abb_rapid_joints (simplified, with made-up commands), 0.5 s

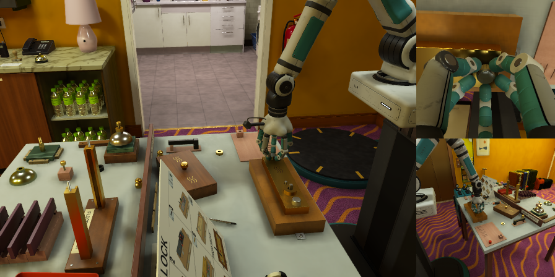R joints -9 34 122 0 24 151, 486 66 84, 0 0 -100, -79 -61 0, 28, tips 0 -23 146, 20 -7 146, 13 17 146, -13 18 146, -21 -7 146. Torso joints 775. Base. Camera 808 1014 662, -9 -88 -47, -99 11 -1
MoveAbsJ [-8.7,33.6,122.2,0.0,24.1,150.9], v10, fine, tool0;
g_MoveTo 28.0;
Set_thumb [0.0,-22.8,145.9];
Set_index [20.4,-6.9,146.2];
Set_middle [12.6,16.9,146.4];
Set_ring [-13.3,17.7,146.3];
Set_little [-21.3,-7.3,145.7];
Set_torso [774.8];
Set_base [0.0,0.0,0.0];

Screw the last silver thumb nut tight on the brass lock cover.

MoveAbsJ [-8.8,33.6,122.1,-0.4,24.2,90.7], v10, fine, tool0;
g_MoveTo 30.1;
Set_thumb [0.0,-23.0,146.3];
Set_index [21.8,-6.9,146.4];
Set_middle [13.5,18.8,146.4];
Set_ring [-13.4,18.1,146.4];
Set_little [-21.7,-7.4,146.7];
Set_base [0.0,-0.2,0.0];
